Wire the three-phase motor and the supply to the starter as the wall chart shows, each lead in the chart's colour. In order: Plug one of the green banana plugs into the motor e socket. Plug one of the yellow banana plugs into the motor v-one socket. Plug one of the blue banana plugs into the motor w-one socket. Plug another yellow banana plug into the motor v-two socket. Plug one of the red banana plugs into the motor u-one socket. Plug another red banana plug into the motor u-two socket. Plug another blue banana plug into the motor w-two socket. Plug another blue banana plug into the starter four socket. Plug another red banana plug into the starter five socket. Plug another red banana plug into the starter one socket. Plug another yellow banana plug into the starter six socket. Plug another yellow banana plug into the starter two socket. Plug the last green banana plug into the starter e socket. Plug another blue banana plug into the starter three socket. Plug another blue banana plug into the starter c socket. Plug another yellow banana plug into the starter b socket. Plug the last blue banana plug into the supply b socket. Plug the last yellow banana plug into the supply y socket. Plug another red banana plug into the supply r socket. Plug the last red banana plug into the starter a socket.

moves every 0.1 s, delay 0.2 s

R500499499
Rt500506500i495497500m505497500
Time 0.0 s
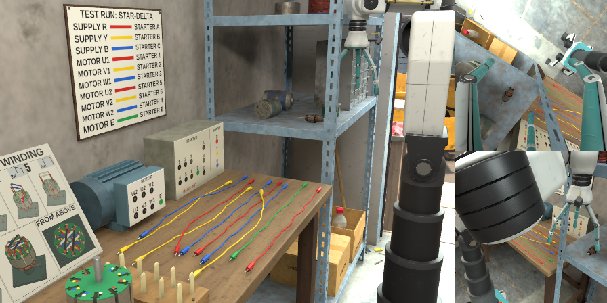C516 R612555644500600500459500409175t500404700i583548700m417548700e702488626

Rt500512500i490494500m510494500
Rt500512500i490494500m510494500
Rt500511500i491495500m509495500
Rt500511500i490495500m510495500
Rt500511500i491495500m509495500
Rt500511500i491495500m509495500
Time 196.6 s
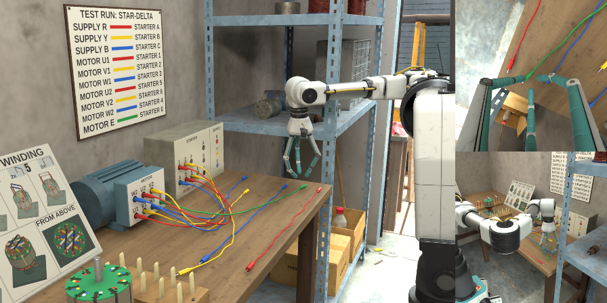C516 R560621605506600507413502549028t500480699i518510699m482510700e647545589

R502525498t500500501i499500500m501499500
R501526500t500505499i493496498m507496498
R502522500500501500500t500502500i499499500m501500500
R501517500t500505498i494496498m507496498
Rt500499501i502501501m497502501
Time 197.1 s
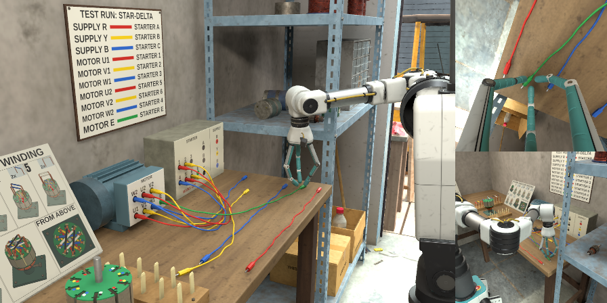C516 R561629605506600508414501551014t500485699i512507699m489506699e648545589

R501503499
Ri504502502m496502501
Rt500499501m502498501
Ri503502501m504497500
Rm505497499
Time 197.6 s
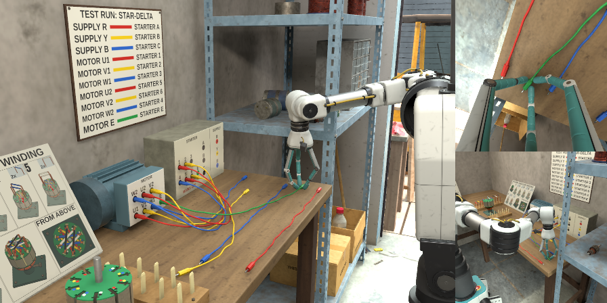C516 R561632606506600507415501552015t500486699i510506698m487508700e647546589

Rt500504499i497498500m506496498
Rt500511496i488493496m513492494
Rt500518493i479487491m520487490
Rt500520493i481487491m519487491
Rt500518494i484487492m514487493
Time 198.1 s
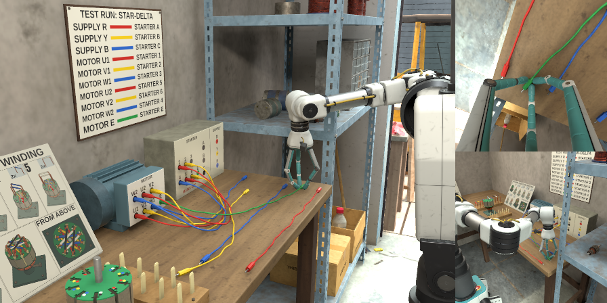C516 R561632605506600507415501552008t500487699i507505698m494506698e647546589

Rm513487493
Ri484486491m512486493
hold
Ri485486492
Ri486485492m511485493
R500498500
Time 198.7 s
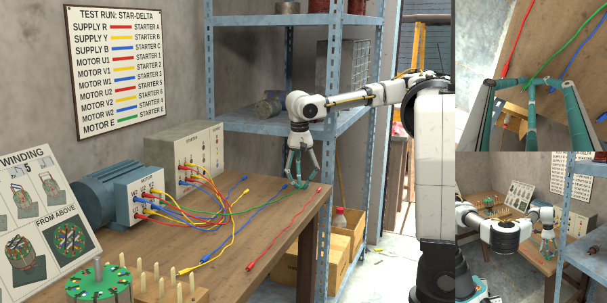C516 R561632605506600507415501552005t500487698i506505697m496505697e647546589

R500494499
R499485499
R497476498501499500500t500516494i490487494m506488496
R491468497501495501500t500514495i494489496m502490498
R484465495500489501500
R476466494500480501500t500517494
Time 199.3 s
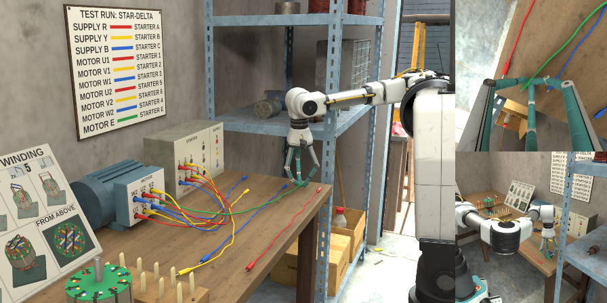C516 R560629606506600508414501552005t500486699i506504697m495504697e647545589

R470470493500474501500t500518494i494489496m502490498
R467476493500470502500
R465482492500468502500e478497507
R465486492501467503500
R464488493502467503500
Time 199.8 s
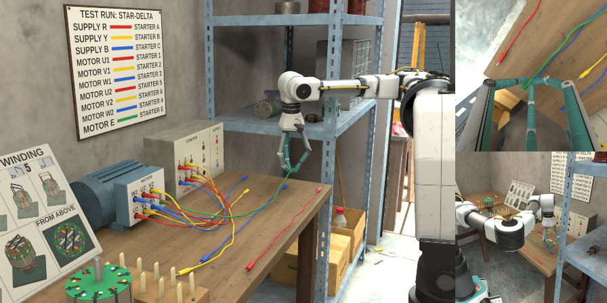C516 R550616604501600509403499525006t500486699i506504697m494504698e641545591

R463491493502468503500
R463494494503468503500
R462496494503468503500
R462497494504468503500
R461498494505468502500
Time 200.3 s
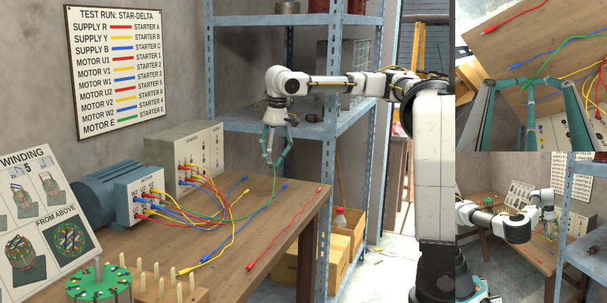C516 R534611601493599509403496477006t500486699i506504697m494504698e631545593

R460499495505468502500
R459501495506468502500
R458502497506469502500
R456505497506469502500
R455507499506470501500
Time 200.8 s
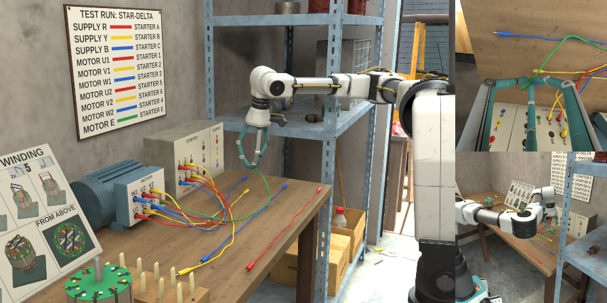C516 R516611599486598510425496434006t500486699i506504697m494504698e618546594

R455509501506472501500e464503497
R457510504506476500500e464502496
R460510506504483501500
R465511507503490500500t501520493i493487495m503488497
R472511508t501518493i495489496m501490498
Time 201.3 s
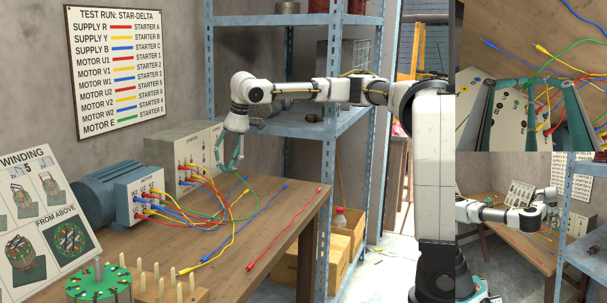C516 R496615599480597511460502408006t500486699i506504697m494504698e603547593

R479509507t501517494
R487505504t501517494
hold
R499499499
hold
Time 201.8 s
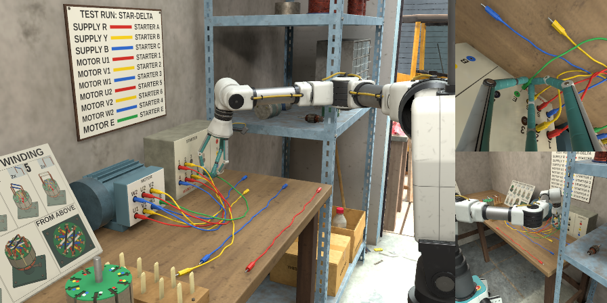C516 R484620603479597511468504405006t500486699i506504697m494504698e591549590

hold
hold
R497500501500501500500
R494501504499501500500
R493501504
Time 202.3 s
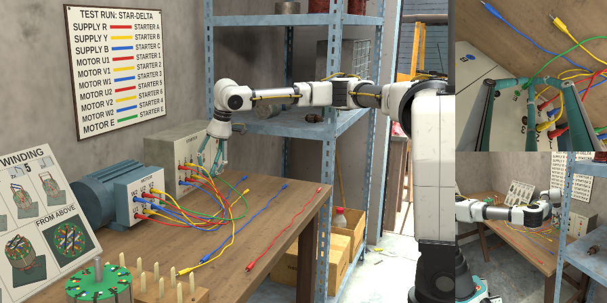C516 R484620603479597511468504405006t500486699i506504697m494504698e591549590

R494500503
R495498501
R496497501
R496496501
R496495501
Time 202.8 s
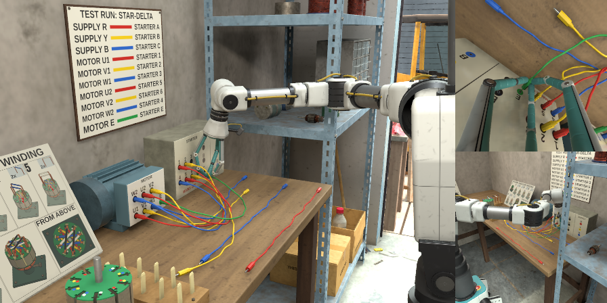C516 R481621605479597510467503406006t500486699i506504697m494504698e588550589

R496495501
R495495502t501519493i492487495m503488497
Rt501521492i490485494m505486496
Rt501522491i487484492m506485495
Rt501521492
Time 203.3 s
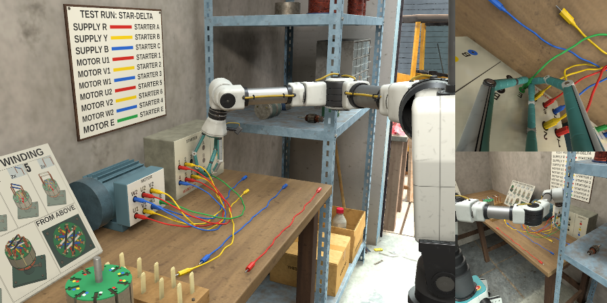C516 R479620606480597510467503406006t500486699i507504697m495504698e587549589

Rt501521491i488484492m505485495
R498498499t501521492m504485496
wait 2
R499498499t501511496i494492497m502493498
R500498498501500501500t500500499i500500501m501500500
R502499498502500504500t500499500i501500500m499500500
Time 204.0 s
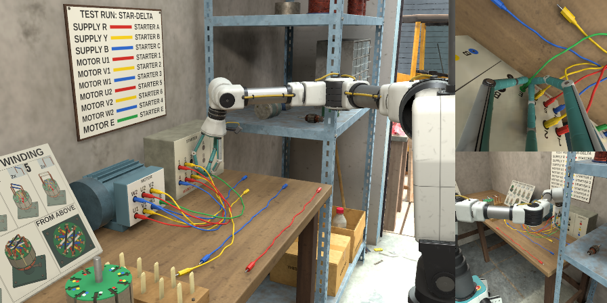C516 R479620606479597510467503406006t500486698i507503697m495504698e586549589

R503499498504500507500t500499500i501501500m498501500
R505500498505500509500t500499500i501501499m497501500
R505501498505500509500
Ri502500500
Rt500501500
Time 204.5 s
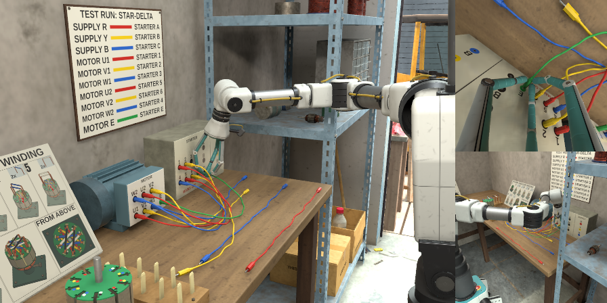C516 R479620606472595515467505406011t500483699i508505697m493506698e591550590

Rt500502500
Rt500500501i503501502m499499501
Rt500502501i500500502m501498501
Rt500503501m497500501
Rt500505500i497499500
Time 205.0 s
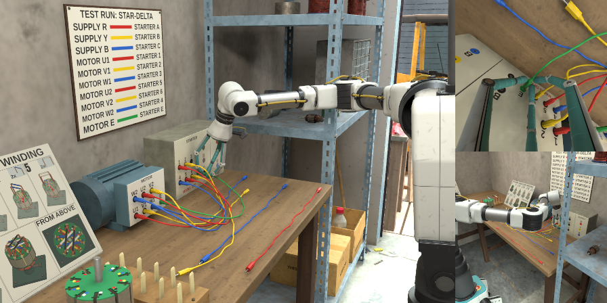C516 R480620606468593516467505406014t500484699i511506698m492506699e595551591

Rt500500499i496498500
Rt500505498i495496498m506495498
Rt500515494i483489492m520487491
Rt500525490i473483485m531482484
Rt500528488i472482484m530480483
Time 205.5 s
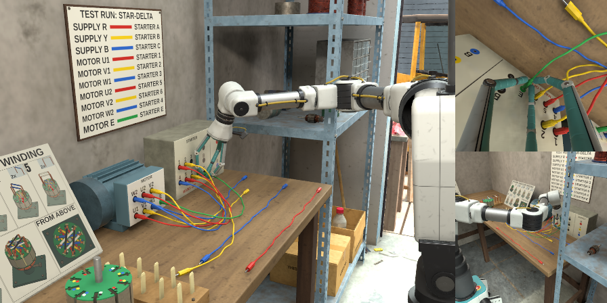C516 R480620606468593516467505406010t500486699i508505699m492506699e595551591

Ri473482485m526480485
Rm525479485
Rt500526490i474481485
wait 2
R499498498t500533485i467476478m532474478
R497497498t500535484i465475477m533472477
R495497499i465474476m533472476
R494497500i462477476m537475475
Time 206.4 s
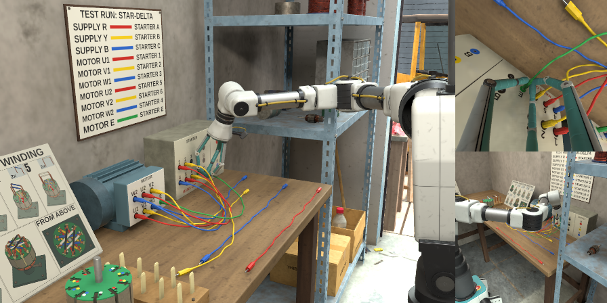C516 R480620606468593516467505406004t500488698i505504697m497505697e595551591

R493497501
R492497502
R491497502
R490497501
hold
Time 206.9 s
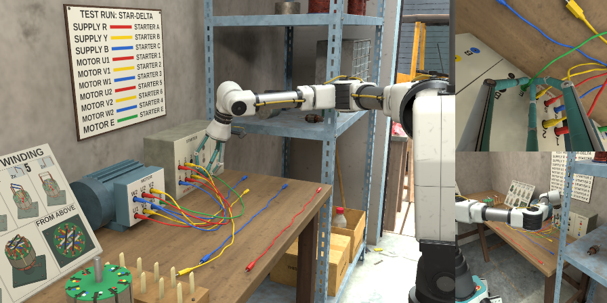C516 R479620606469594516466505406004t500488698i506505698m499506697e593551591

R494497500
hold
hold
R497497498t500527489i470481483m527480483
R500498497t500509497i489493496m510493496
R500498497t500499500i501500500m500501500
